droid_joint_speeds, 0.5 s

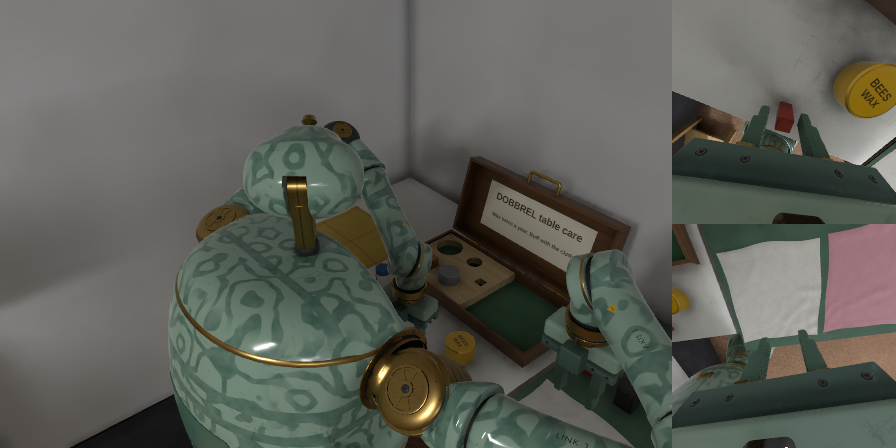R joints 141 81 -112 138 -114 122 -164, 314 -323 214, 0 -1 -100, 0 -100 1, 40. L joints 114 14 -121 123 108 -70 133, 334 48 39, -1 1 -100, 14 -99 -1, 41. Torso joints 301. Base. Camera -289 -575 923, 49 67 -56, 77 -63 -7

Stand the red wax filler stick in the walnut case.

[0.00, 0.00, 0.00, 0.00, 0.00, 0.00, 0.00, 0.64, 0.08, 0.02, 0.04, 0.02, 0.11, -0.03, -0.03, 0.99, 0.000, 0.000, 0.000, 0.000]
